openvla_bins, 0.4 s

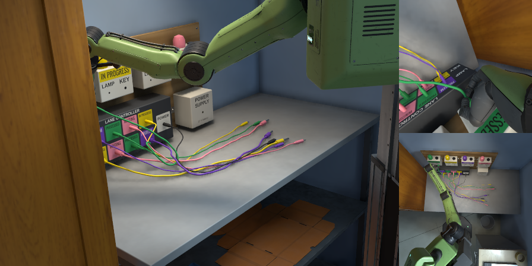R -325 -80 1409, -3 31 95, -47 83 -28, 0, tips 18 37 106, 19 54 108, 6 44 64, -10 41 57. Base. Camera 1455, -6 -93 -36

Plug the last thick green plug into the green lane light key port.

124 127 131 128 128 128 0 128 126 129 128 130 129 128 127 132 128 128 131 128 128 128
